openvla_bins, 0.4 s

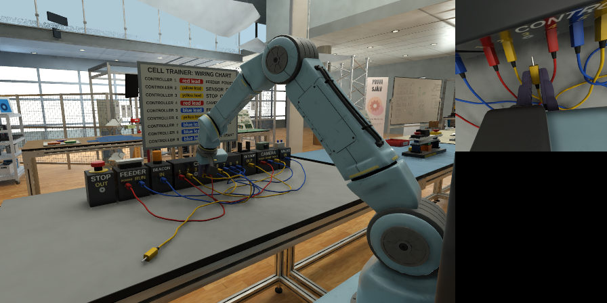R -92 76 911, -23 82 52, 84 -10 53, 12. Base. Camera 293, -1 -99 -17

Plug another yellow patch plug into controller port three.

123 129 134 128 123 128 0 128 128 128
